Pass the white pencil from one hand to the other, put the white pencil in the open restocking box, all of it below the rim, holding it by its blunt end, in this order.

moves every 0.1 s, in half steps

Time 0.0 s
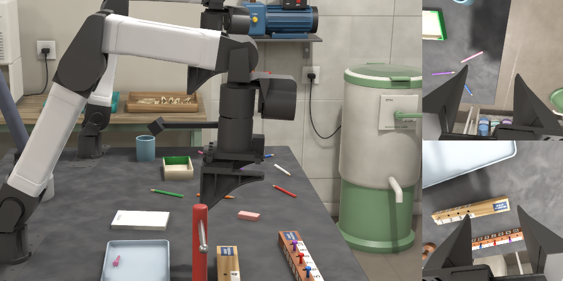C516 R497609527499600501507499600075 L487597698504600500506500600075

L500500500500500500489
L510500499500504500500
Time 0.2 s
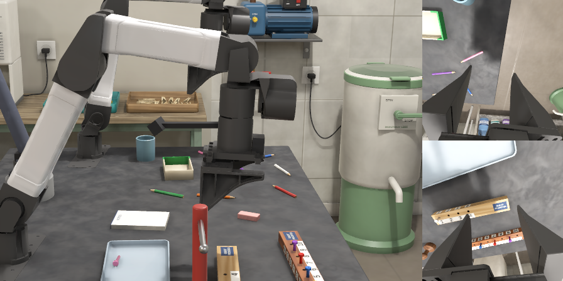C516 R497609527499600501507499600075 L487597698504600500506500600064

L526500495501512498490
L550502488499524497500
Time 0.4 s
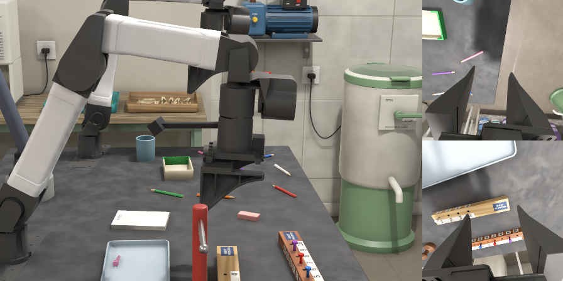C516 R497609527499600501507499600075 L488597698505600500507500600054

L575504481499536497489
L594508469497548498500
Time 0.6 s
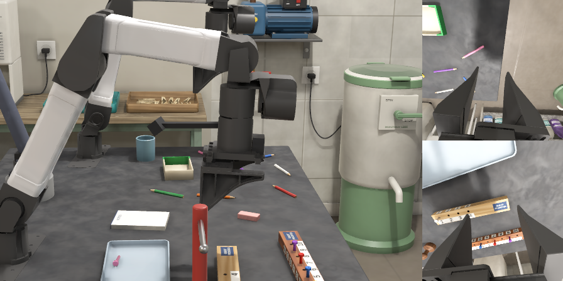C516 R497609527499600501507499600075 L493597697506600500513499599043

L605512464498556499490
L607516456498562499500
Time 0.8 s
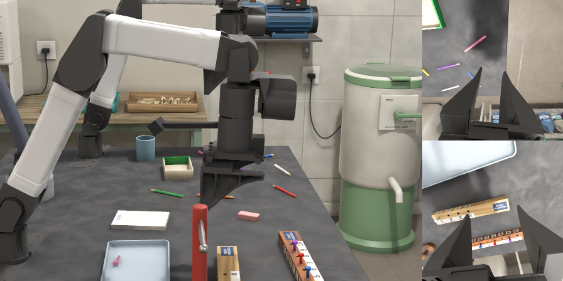C516 R497609527499600501507499600075 L501598695508600499524499597033

L603518451498564499500
L596520444497566501500
